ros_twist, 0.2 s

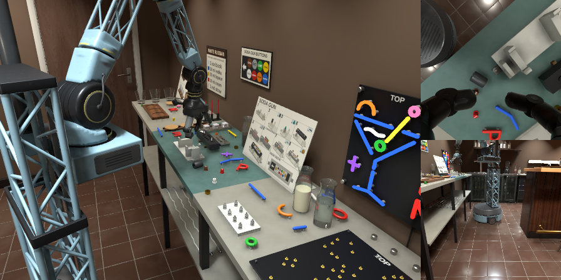R 572 132 1062, 5 12 -99, 88 46 10, 38, tips 0 -32 158, 30 125 156, 0 30 160, -30 125 156. Base. Camera -242 -886 1554, 62 69 -37, 74 -67 0

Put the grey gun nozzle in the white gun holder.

twist: {linear: {x: -0.004, y: -0.032, z: -0.012}, angular: {x: -0.01, y: -0.07, z: -1.14}}
gripper: {position: 0.038}
thumb: {thumb_x: 0.000, thumb_y: 0.000, thumb_z: 0.000}
index: {index_x: 0.000, index_y: 0.000, index_z: 0.000}
middle: {middle_x: 0.000, middle_y: 0.000, middle_z: 0.000}
ring: {ring_x: 0.000, ring_y: 0.000, ring_z: 0.000}
cmd_vel: {linear: {x: 0.000, y: 0.000}, angular: {z: 0.00}}
